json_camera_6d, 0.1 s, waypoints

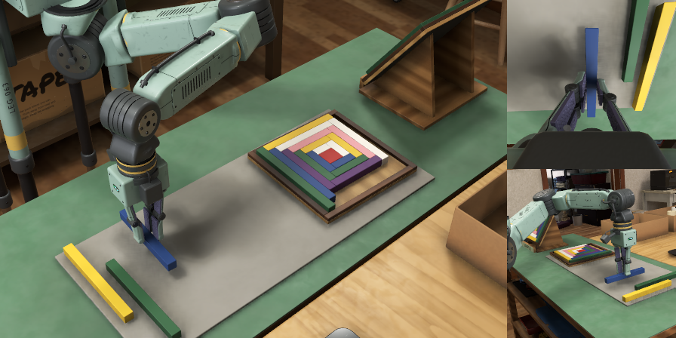R -186 104 1263, 0 75 66, -79 40 -46, 17. Base. Camera 1769, 0 -75 -66
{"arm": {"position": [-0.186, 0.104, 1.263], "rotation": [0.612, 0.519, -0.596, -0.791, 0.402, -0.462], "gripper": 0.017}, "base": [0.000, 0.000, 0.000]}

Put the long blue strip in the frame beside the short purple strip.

{"arm": {"position": [-0.093, 0.065, 1.279], "rotation": [0.296, 0.626, -0.721, -0.953, 0.149, -0.262], "gripper": 0.011}, "base": [0.000, 0.000, 0.000]}
